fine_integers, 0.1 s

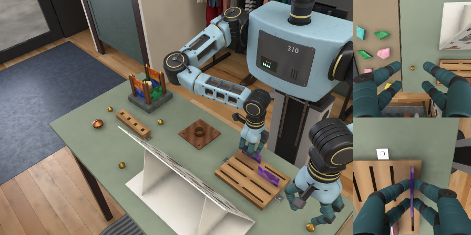R 284 33 59, 0 0 -100, -100 1 0, 0, tips 18 -8 130, 19 7 131, -19 7 131, -19 -8 131. L 476 324 251, 0 0 -100, 0 -100 0, 34, tips 19 25 131, 19 -25 131, -19 -25 131, -19 25 131. Base. Camera 903 434 895, -45 -59 -67, -74 67 -10
28435,3347,5886,22092,-22304,37,0,1847,-766,13043,1857,731,13083,-1857,699,13125,-1857,-805,13099,47592,32408,25097,31414,0,-33,3387,1856,2510,13120,1857,-2498,13110,-1857,-2498,13110,-1857,2479,13110,0,0,0

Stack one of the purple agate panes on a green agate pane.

28496,3223,8143,22087,-22312,54,33,1846,826,12175,1857,-1684,11575,-1857,-1817,11584,-1857,1604,11663,47578,32417,25101,31424,0,-16,3384,1856,2469,13129,1857,-2478,13143,-1857,-2478,13143,-1857,2547,13142,-10,-2,0
